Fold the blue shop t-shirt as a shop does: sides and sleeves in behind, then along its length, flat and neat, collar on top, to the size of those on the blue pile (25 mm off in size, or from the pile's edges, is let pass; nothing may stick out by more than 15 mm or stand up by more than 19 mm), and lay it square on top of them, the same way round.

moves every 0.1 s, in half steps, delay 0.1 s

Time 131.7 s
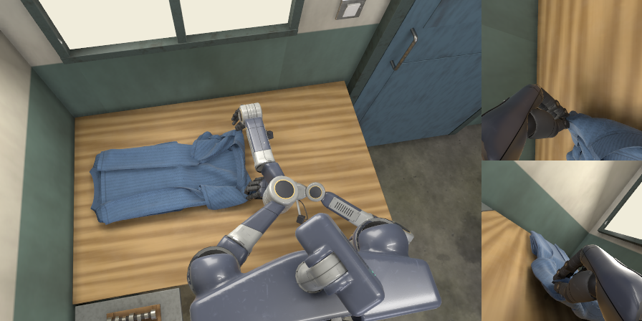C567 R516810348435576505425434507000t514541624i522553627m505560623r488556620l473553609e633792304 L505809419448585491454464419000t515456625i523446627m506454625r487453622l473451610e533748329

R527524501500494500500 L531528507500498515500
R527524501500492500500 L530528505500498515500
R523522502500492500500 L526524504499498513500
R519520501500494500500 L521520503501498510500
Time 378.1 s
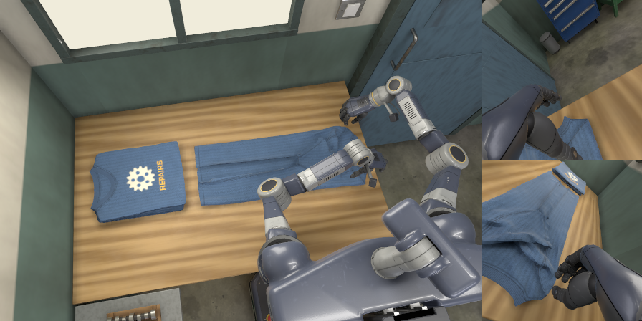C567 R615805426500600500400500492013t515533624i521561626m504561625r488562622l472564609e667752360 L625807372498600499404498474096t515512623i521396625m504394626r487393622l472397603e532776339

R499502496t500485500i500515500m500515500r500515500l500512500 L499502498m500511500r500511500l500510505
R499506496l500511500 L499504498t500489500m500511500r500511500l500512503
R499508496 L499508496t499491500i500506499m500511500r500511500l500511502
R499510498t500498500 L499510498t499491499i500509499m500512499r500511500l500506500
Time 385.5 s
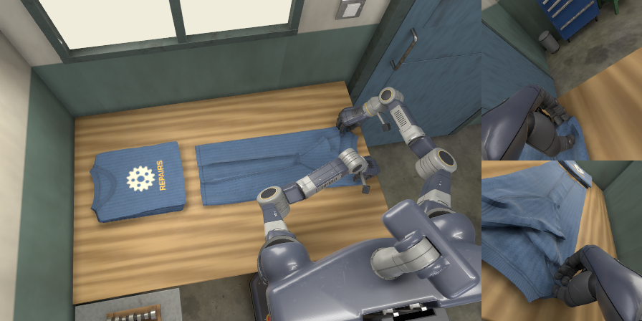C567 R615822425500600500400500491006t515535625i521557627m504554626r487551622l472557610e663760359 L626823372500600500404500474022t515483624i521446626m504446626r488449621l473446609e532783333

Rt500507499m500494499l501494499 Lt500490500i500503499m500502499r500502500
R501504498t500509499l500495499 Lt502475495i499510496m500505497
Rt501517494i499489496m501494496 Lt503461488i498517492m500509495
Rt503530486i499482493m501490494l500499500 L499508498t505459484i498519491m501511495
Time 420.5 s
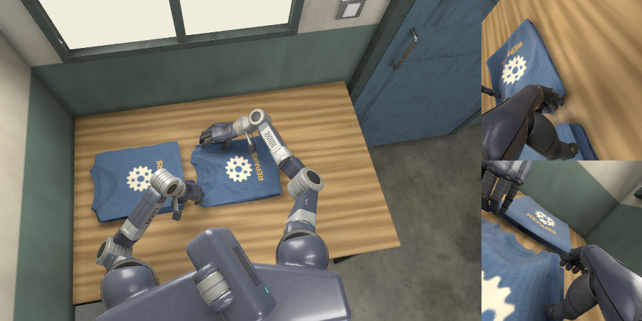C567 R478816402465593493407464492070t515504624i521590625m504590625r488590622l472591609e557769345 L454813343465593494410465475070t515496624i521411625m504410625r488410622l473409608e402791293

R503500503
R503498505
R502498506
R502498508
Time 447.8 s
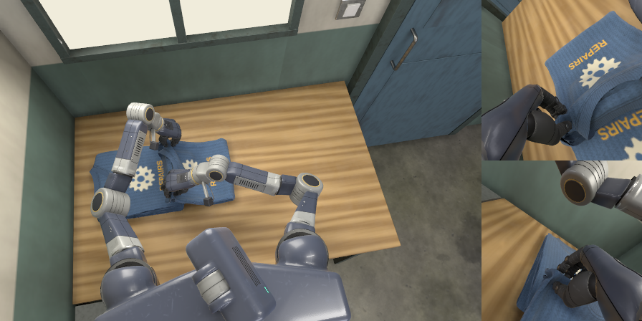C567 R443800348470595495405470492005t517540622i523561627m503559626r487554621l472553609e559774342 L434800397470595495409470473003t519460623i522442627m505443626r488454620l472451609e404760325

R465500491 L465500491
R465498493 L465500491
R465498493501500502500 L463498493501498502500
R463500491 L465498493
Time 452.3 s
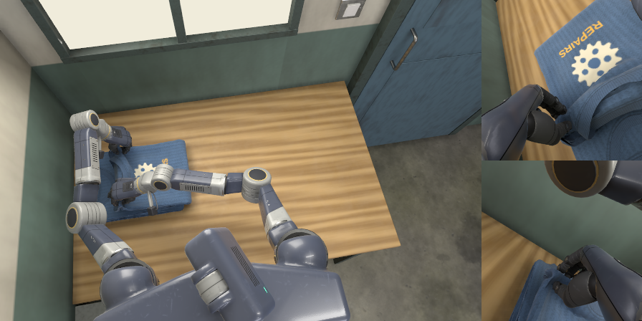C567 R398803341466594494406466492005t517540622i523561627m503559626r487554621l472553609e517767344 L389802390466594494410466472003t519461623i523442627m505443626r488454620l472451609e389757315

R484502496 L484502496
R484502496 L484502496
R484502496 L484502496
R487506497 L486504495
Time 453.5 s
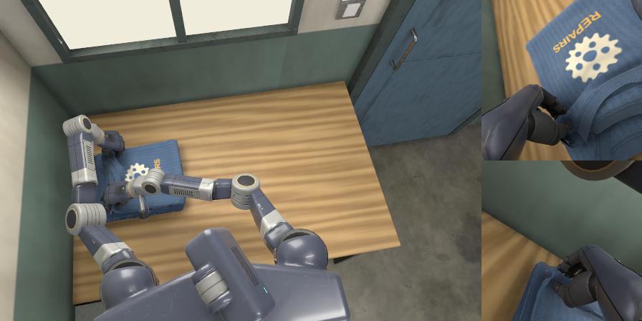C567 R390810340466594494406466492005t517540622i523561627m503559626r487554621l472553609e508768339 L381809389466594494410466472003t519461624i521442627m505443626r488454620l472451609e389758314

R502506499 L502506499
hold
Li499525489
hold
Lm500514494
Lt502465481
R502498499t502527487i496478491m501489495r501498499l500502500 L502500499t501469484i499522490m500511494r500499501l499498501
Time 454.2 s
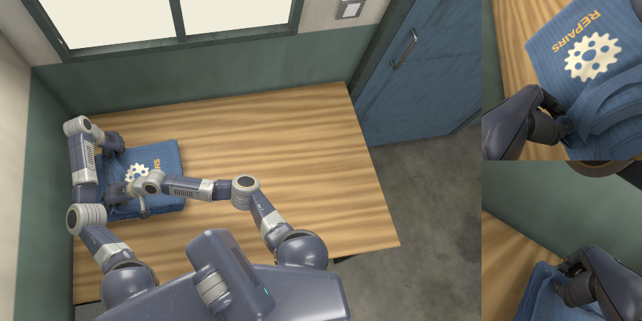C567 R390810340466594494406465492005t517540622i523561627m503559626r487555621l472553609e508768339 L381810389466594494410466472003t518461624i520443627m505444626r488454620l472451609e389758314

R504492499t500508497i497494497m501502499r500509501l497511502 L502492499t499489495i500505497m499497498r500490502l497489502
R501488498t498481502i499514499m501513499r500519501l499524502 L499490498t497516501i500482500m499482500r499472503l498471502
R499490498t499470502i502521499m501518499r500522500l500524501 L499492498t496528501i499476499m500478499r499465501l500469500
R497494497t499468501i501522498m501517499r501516499l502520498 L499494498t497531500i499476498m500480499r500473499l503477498
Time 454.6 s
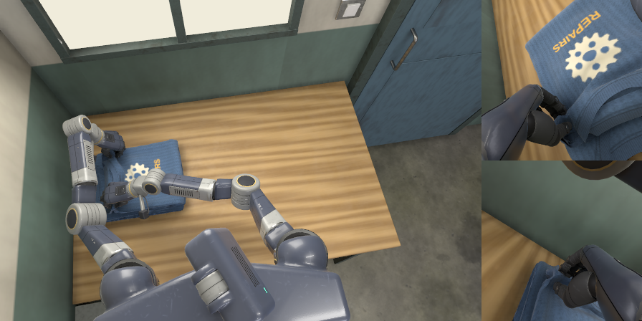C567 R390809340466594494406466492011t516538623i520564626m504564626r487564623l470565611e508768339 L381809389466594494410466472010t517463623i522439626m504438626r487443622l469438612e389758314

R497496497t499475499i500512499m500514500r500511499l501511498 L499496496t499519499i499481497m500487499r501487499
R498498499t500482498i500503500m500507500r500507500l501506498 L499496496t500506499i499486498l502496499
R499500498t500487499r500504500 L498498499t500499500m500496500r500499500
R499500498 L498498499
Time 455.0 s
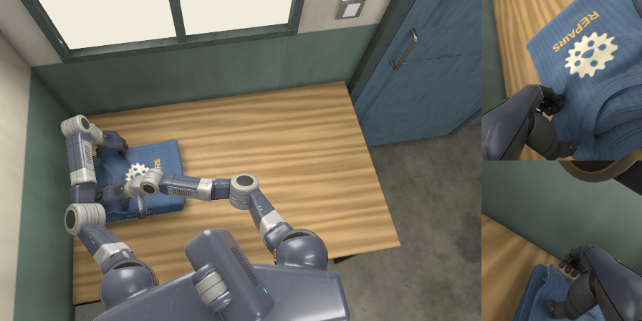C567 R388808340466594494406465492061t515508623i521584625m504583625r488582622l472585610e507767339 L380808389466594494410466472061t515492624i521413624m504418625r488417622l472415610e388758314

R499500496 L499496498i500498500
R499500496t499496500 L497496497i500500501
R499500498t499498500 L497498497i500501501
R498500499t500499501 L497498497i500503501m500501500
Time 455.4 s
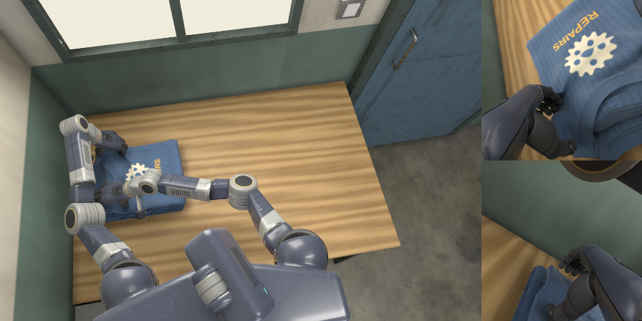C567 R387808339466594494406466492065t515503623i521583625m504583625r488584622l473586609e506767338 L379808389466594494410466472062t515490624i521410624m504416625r487417622l473414610e388757314

R498500499t500501501 L495498497i500504501
R497500497t500503501 L495498497i500504501
R497500497t500504500 L495496497i500504501
R497500497t500505500 L495496497i500504500
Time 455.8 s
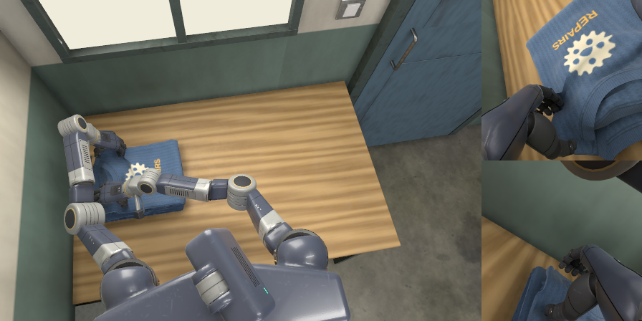C567 R386808339466594494406466493065t515503624i521583625m504583625r488584622l473586609e505766338 L378808389466594494410466472060t515490624i521414625m504416625r487417622l473414610e388757314

R497498497t500506500 L497498497
R495498497t500506500 L497498497i500503500
R497498497 L497496497
R499496496t500504500
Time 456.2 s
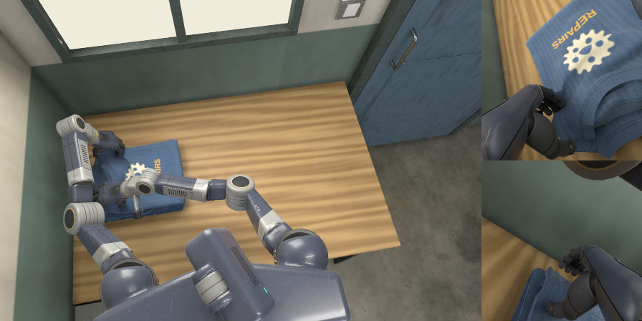C567 R385808339466594494406466492060t515508624i521583625m504583625r488584622l473586609e504766337 L377808389466594494410466472058t515490624i521417625m504416625r487417622l473414610e388756314

hold
L501498498
Li501499500
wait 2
Rt499500501 Li500499500
R501498498
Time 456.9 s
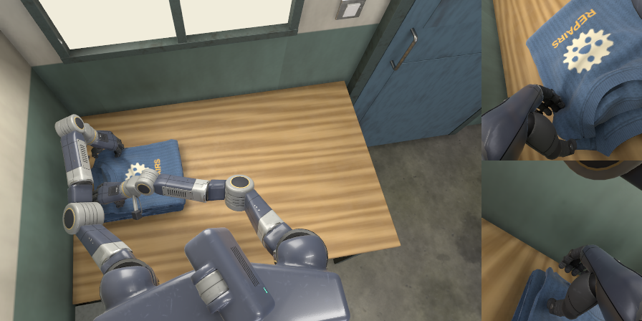C567 R385807339466594494406466492056t515512624i521583625m504583625r488584622l473586609e504766337 L376807389466594494410466472058t515490624i522417626m504416625r487417622l473414610e388756314

R499498498t500499500 L501498498
R498498499500502500500 L499498496499500502500
R497500497 L497498497499500504500e496490501
R495500497499502502500 L495498495499500504500
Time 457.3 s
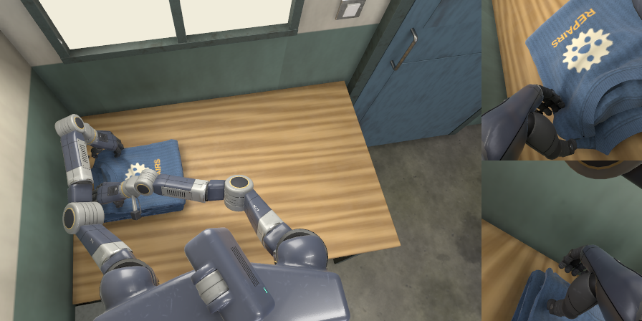C567 R384807339466594494406466493058t515510624i521583625m504583625r488584622l473586609e503766337 L375807388465593494411465472059t515490624i521417626m504416625r487417622l473414610e387755314

R491498496499504504500 L490498494500500506500i499500499
R489498497499504504500e491494496 L490498494500500506500
R491500496499504502500 L492498494500500506500i499500500
R491498496497504503500 L490498494500500506500
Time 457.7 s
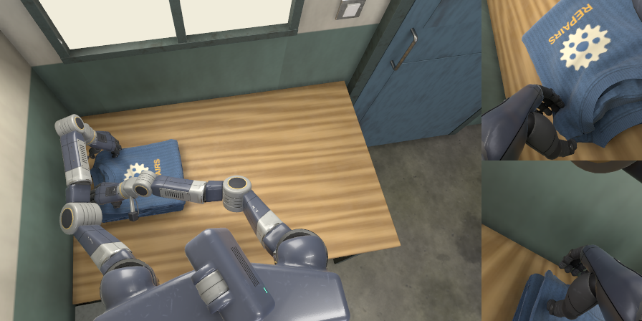C567 R382807339464593494407463496058t515510624i521583625m504583625r488584622l473586609e502765336 L373807388462592493412461472059t515490624i521416625m504416625r487417622l473414610e386755314

R488498495497504503500 L490500494500500506500
R488498495499504504500 L490498494500500506500
R489500497499504504500 L490498494500500506500i500501500
R491500496499504502500 L490500494498500507500i501502500
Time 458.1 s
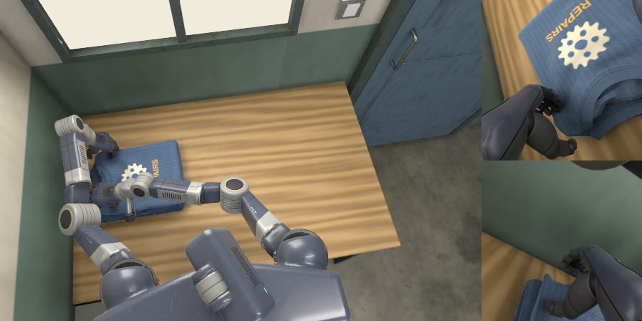C567 R379807338462592493408461499059t515509624i521583625m504583625r488584622l473586609e500765335 L371807387457590493414457472059t515490624i520416625m504416625r487417622l473414610e386755313

R490498494499504502500 L490500494498500507500m500501501
R491500496499504504500t501502500 L490498494500500506500
R491500496 L491498496500500506500
R493500496499502502500 L493500496
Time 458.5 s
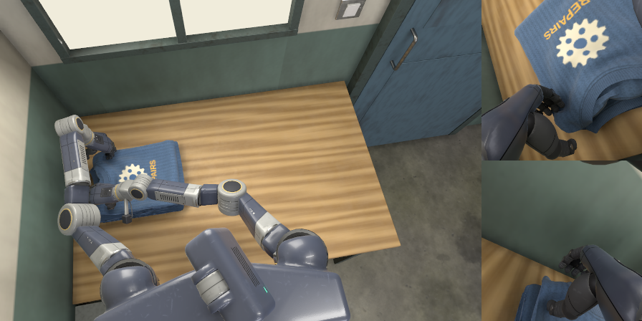C567 R376807338460591493409460502059t515510624i521583625m504583625r488584622l473586609e497765333 L368807386453588492416453473058t515490624i521416625m504417626r487417622l473414610e385754313

Rt501502501
R499498498 L497500497501500502500
Rt501503500 Li500502500
R501500496t501503500 Lm500500499
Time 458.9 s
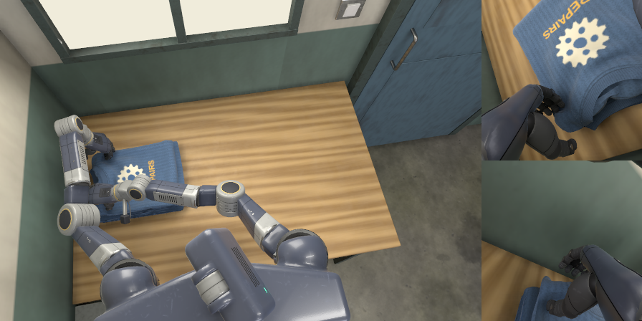C567 R375807338459591493409459503058t515510625i521583625m504583625r488584622l473586609e496765332 L367807386452588492417452473058t515490624i521416625m504417626r487417622l473414610e385754313

L501500498
hold
Lm500499500
R501494498 L501496498
R501490498 L501492498
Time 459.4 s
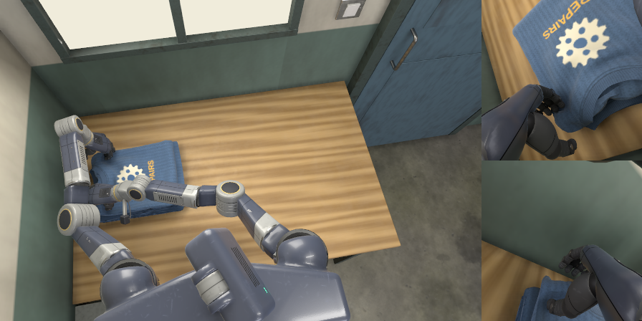C567 R375807337459591493409459503057t515511625i521583625m504583625r488584622l473586609e496765332 L367807386452588492417452473058t515490624i521417625m504417625r487417622l473414610e385754313

R503480497t501501500 L501486498
R504468499 L504478499
R506464500500502500500 L504472499
R508468498499502498500t499499500 L506468498i500499500
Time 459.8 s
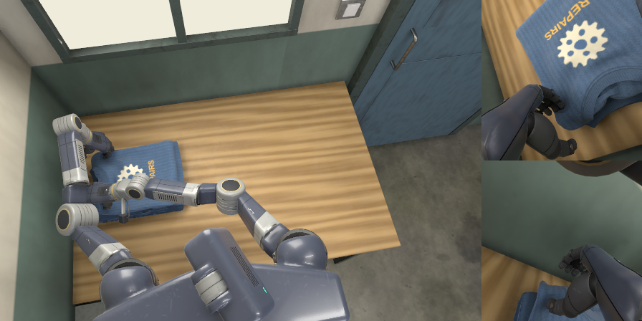C567 R375802338459591493409459504056t516512625i521583625m504583625r488584622l473586609e497763335 L367803386452587492417452473058t515490624i521418625m504416625r487417622l473414610e384753313

R511476495499504496500 L508470498499500498500
R517480495500506492500 L506472498502500491500
R525486493499506490500e511478520 L508474500503500487500
R530488490499506490500e516480521 L509476502502500485500
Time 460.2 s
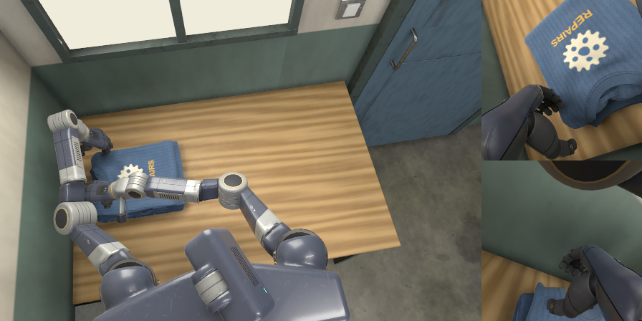C567 R378798337464593494407464507057t515511625i521583625m504583625r488584622l473586609e499759338 L368797386457590493414457472058t515490624i521417625m504416625r487417622l473414610e384750313

R536488487500506492500e522486521 L513476503502500485500
R542488485500506492500 L513478503502500485500
R549490481499506490500 L516480504502500485500
R555492480499506490500 L517482504502500485500
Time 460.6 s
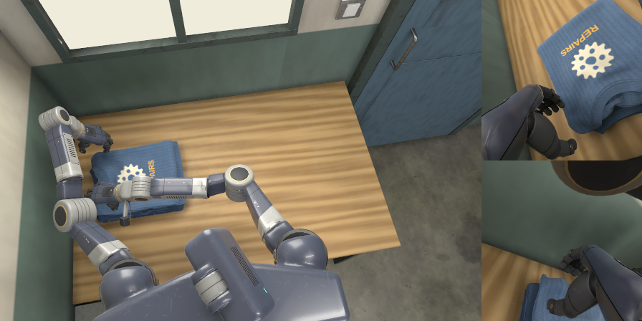C567 R386796335469595496405470511057t515511625i521583625m504583625r488584622l473586609e504757342 L370793387467594494410467472058t515490624i521417625m504416625r487417622l473414610e385748315

R559494479497506490500 L520484505502500485500
R562496478497506490500 L520488507503498487500
R557496479500504492500e533498516 L520490505503498489500
R549498481500504492500e528496513 L517492504501500489500
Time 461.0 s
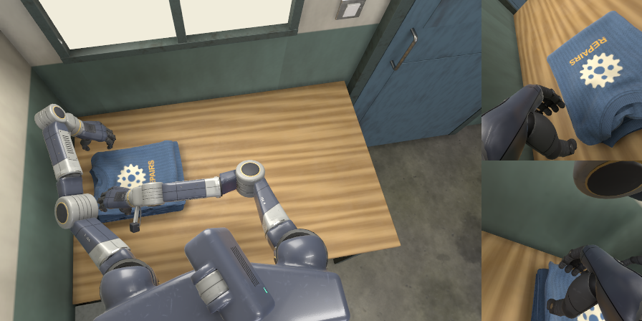C567 R399795330475597496404476516057t515511625i521583625m504583625r488584622l473586609e512758346 L375791389477597496407477471058t515490624i521417625m504416625r487417622l473414610e386746317

R536498487 L513494503
R524500490499500496500 L508496500501500496500
R513500495
L503500497
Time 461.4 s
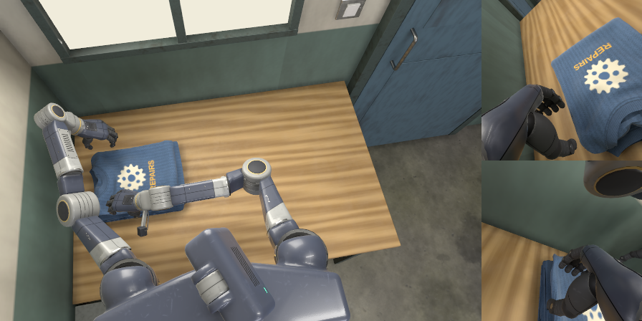C567 R406795328479598496404480518057t515511625i521583625m504583625r488584622l473586609e517758348 L377790390483598497406482471058t515490624i521417625m504416625r487417622l473414610e387745318

hold
L503498497
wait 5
R502498499t500506500i500493500m500494500r500493500l500492500 L505498497t500493500i500507500m500506500r500507500l500505500
R499500502t500511500i500488500m500488500r500488500l500487500 L509500496501500502500t500487500i500512500m500512500r500512500l500510500
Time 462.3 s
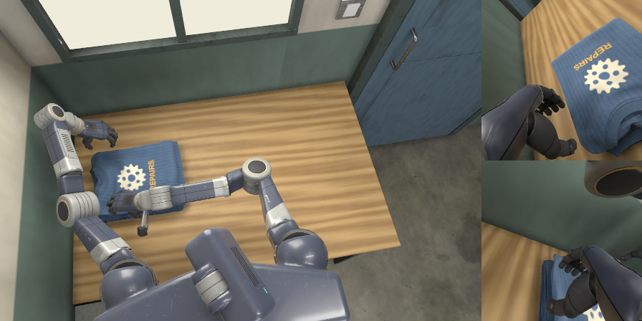C567 R406795328479598496404480518057t515511625i521583625m504583625r488584622l473586609e517757348 L377790390483598496406482471058t515490624i521417625m504416625r487417622l473414610e387745318

R496502507502496501500t500511500i500488500m500488500r500488500l500487500 L513506495i500512500m500512500r500512500l500510500
R495504512503492503500t500511500i500488500m500488500r500488500l500487500 L517510495499500502500t500490500i500512500m500512500r500512500l500509499
R491506515501492504500t500511500i500488500m500488500r500488500l500492500 L522512496499502504500t500491500i500512500m500512500r500512500l500510500
R490508519501490504500t500510500i500494500m500495500r500494500 L526514497499502504500t500491500i500505500m500507500r500505500l500511500
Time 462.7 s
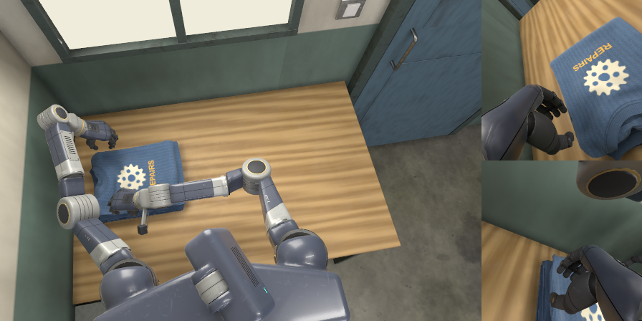C567 R404796331478597496403479514029t515524625i521568626m504568625r488568622l473568609e517758348 L379792390481598496406481471029t515476624i521432625m504432625r487432622l473427609e387749317

R490510517503488503500t500505500i500495500m500495500r500495500l500497500 L526518495499500504500t500495500i500505500m500505500r500505500l500505500
R490512517503490503500t500503499i500497500m500499500 L524520496499500504500t500497500r500502500l500504500
R491514515502490506500t501511496i500492498m500495499l500498500 L522520496499500504500t500501500i500501500m500501500
R493514514502490506500t500501500i500499500m500499500 L522520496500500506500t501492498i500505498m500503499
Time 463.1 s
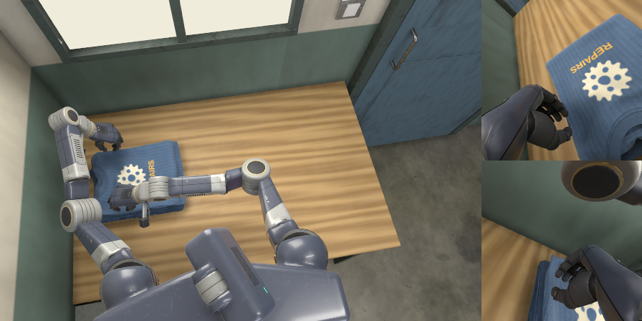C567 R402798334476597496403477507015t515531625i521561626m504562625r488562622l473564609e516758348 L383796390478597495407477472017t515470624i521438626m504438625r487438622l473435609e387753315

R495514514503490503500 L519520495500502506500t500498500i500501500m500501500
R495516512503490503500e495502497 L515520496499502504500t501494498i500503499m500501499
R495518512501492504500 L514522496t501489496i499506498m500503499
R496518509501494504500 L514524496501500502500t500502501i500498501m500499501
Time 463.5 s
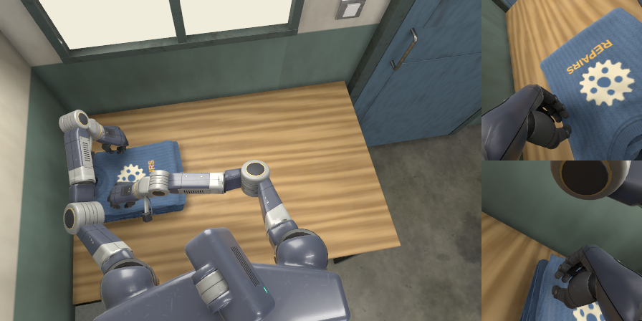C567 R399802338473596495404473498013t515533625i521560626m504561625r488561622l473564609e516760347 L387801389474596495408473473009t516464623i521442625m504440624r487439622l473437609e388757314

R498520507 L511524495t499505502i500496501m500499501
R499520504 L509522494501500502500e499506496
R499518504 L507518496
R500514500 L505516497
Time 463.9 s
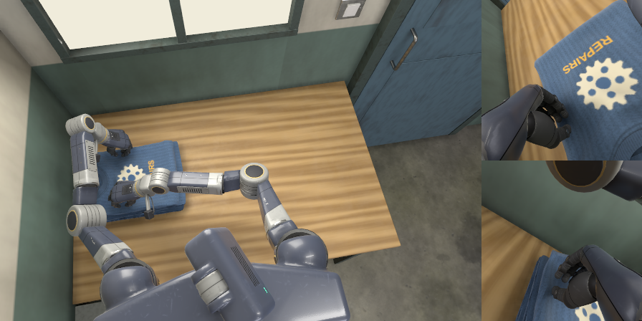C567 R398806340472596495404472496013t515533625i521560626m504561625r488561622l473564609e515762346 L389806389472596495408472473012t515466624i521440625m504440625r487439622l473437609e388759313

R502510499 L503512497
R502504499 L503506497
hold
R502500499
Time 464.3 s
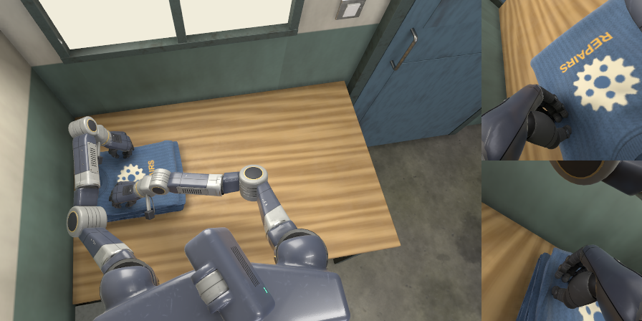C567 R398809340472596495404472496013t515533625i521560626m504561625r488561622l473564609e515763345 L389809389472596495408472473013t515467624i521439625m504440625r487439622l473437609e388761313

hold
hold
hold
Rt500500499 L501500498
R501502498 L501502498
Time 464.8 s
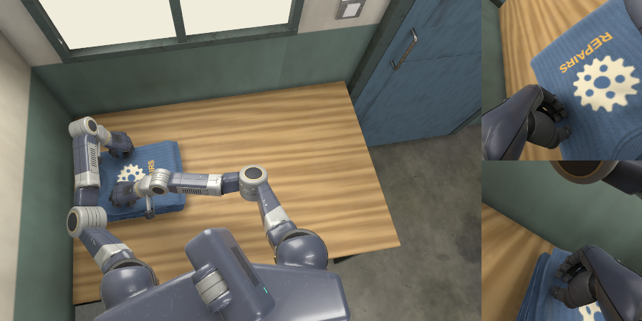C567 R398809340472596495404472496013t515533625i521560626m504561625r488561622l473564609e515764345 L389809389472596495408472473013t515467624i521439625m504440625r487439622l473437609e388761313

L501504498
Rt499500500 L503504497
R504500499
R504502499 L502500499
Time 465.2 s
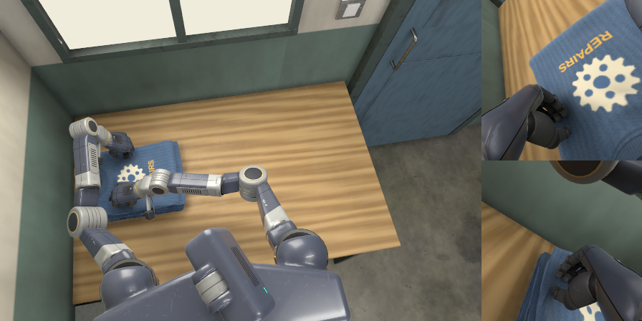C567 R398810340472596495404472496013t515533624i521560626m504561625r488561622l473564609e515764345 L389810388472596495408472473012t515467624i521440625m504440625r487439622l473437609e389761312

L502502499i500499501
Lm500499500
R501502498 L501502498
Rt499499501
